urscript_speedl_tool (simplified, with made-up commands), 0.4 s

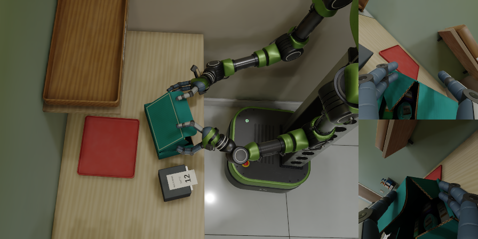R 69 1484 691, -89 1 -45, -30 73 62, 81, tips 0 -50 145, 12 48 147, -12 48 147. L 88 1451 492, -99 11 3, -5 -66 75, 77, tips 0 48 145, 12 -47 146, -12 -47 146. Base. Camera 2468, 5 93 36, 100 -6 0

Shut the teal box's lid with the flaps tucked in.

right: speedl(in_tool([0.000, 0.000, 0.001, 0.00, 0.00, 0.00]), a=5)
right: rq_move(98)
right: set_thumb([0.000, 0.003, -0.001])
right: set_index([0.000, 0.000, 0.000])
right: set_middle([0.000, 0.000, 0.000])
left: speedl(in_tool([0.005, 0.055, 0.158, -0.10, -0.86, 0.47]), a=5)
left: rq_move(94)
left: set_thumb([0.000, 0.000, 0.000])
left: set_index([0.000, 0.000, 0.000])
left: set_middle([0.000, 0.000, 0.000])
set_base([0.000, 0.000, 0.000])
